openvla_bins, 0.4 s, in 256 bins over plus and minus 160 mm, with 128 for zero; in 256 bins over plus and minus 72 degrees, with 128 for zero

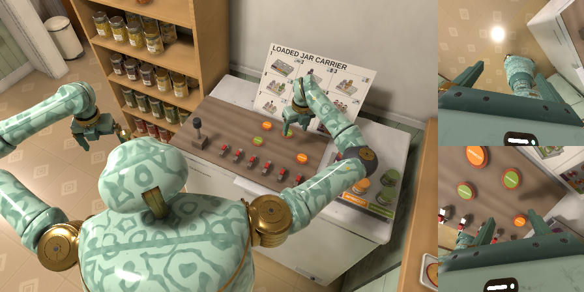R 290 -62 1089, 4 61 79, 96 -24 14, 70. L -368 -4 920, 4 60 80, 99 -11 3, 110. Base. Camera 968, -4 -60 -80

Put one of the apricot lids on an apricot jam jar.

85 101 186 128 128 128 163 128 128 128 128 128 128 255 128 128 128
